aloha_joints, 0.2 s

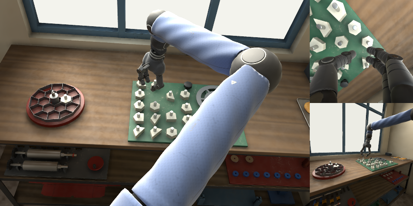R joints 112 37 -121 87 -66 19 92, 896 -275 112, 7 11 -99, 66 74 13, 28, tips 0 -26 177, 15 24 178, -15 24 178. Torso joints 599. Base. Camera -4 -320 986, 67 1 -74, 9 -99 7
[1.960, 0.640, -2.105, 1.511, -1.155, 0.338, 1.610, 0.19, 0.000, -0.026, 0.177, 0.015, 0.024, 0.178, -0.015, 0.024, 0.178, 0.599, 0.000, 0.000, 0.000]

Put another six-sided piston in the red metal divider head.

[1.970, 0.673, -2.148, 1.436, -1.162, 0.362, 1.490, 0.19, 0.000, -0.027, 0.177, 0.015, 0.024, 0.178, -0.015, 0.024, 0.178, 0.599, 0.000, 0.000, 0.000]
